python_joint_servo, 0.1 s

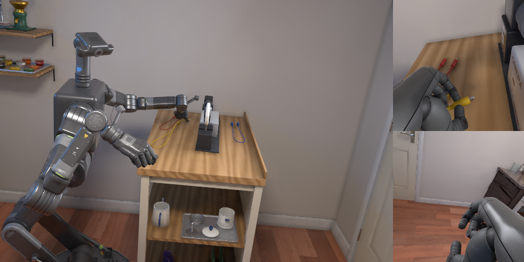R joints -19 55 74 139 74 -98 47, 285 -444 245, 36 22 -91, 83 -52 20, 11, tips 18 28 106, 18 66 108, 6 43 75, -10 40 66, -21 39 59. L joints 45 54 -32 73 14 -91 114, 522 620 38, 36 18 -91, 29 -95 -8, 0, tips 18 -36 106, 18 -57 108, 6 -45 63, -10 -42 56, -22 -42 51. Torso joints 307. Base. Camera 286 -1594 812, 13 93 -35, 99 -10 9
right.servo_j([-0.331, 0.965, 1.288, 2.422, 1.296, -1.704, 0.828])
right.gripper.move(0.011)
right.move_thumb(0.018, 0.028, 0.106)
right.move_index(0.018, 0.066, 0.108)
right.move_middle(0.006, 0.043, 0.075)
right.move_ring(-0.010, 0.040, 0.066)
right.move_little(-0.021, 0.039, 0.059)
left.servo_j([0.787, 0.949, -0.565, 1.276, 0.251, -1.595, 1.991])
left.gripper.move(0.000)
left.move_thumb(0.018, -0.036, 0.106)
left.move_index(0.018, -0.057, 0.108)
left.move_middle(0.006, -0.045, 0.063)
left.move_ring(-0.010, -0.042, 0.056)
left.move_little(-0.022, -0.042, 0.051)
torso.move(0.307)
base.move(0.000, 0.000, 0.000)

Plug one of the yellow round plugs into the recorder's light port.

right.servo_j([-0.333, 0.962, 1.285, 2.423, 1.293, -1.702, 0.826])
right.move_middle(0.006, 0.044, 0.075)
right.move_ring(-0.010, 0.040, 0.065)
left.servo_j([0.742, 1.032, -0.599, 1.372, 0.312, -1.475, 1.864])
left.move_thumb(0.019, -0.048, 0.099)
left.move_index(0.020, -0.046, 0.102)
left.move_little(-0.021, -0.041, 0.051)
torso.move(0.308)
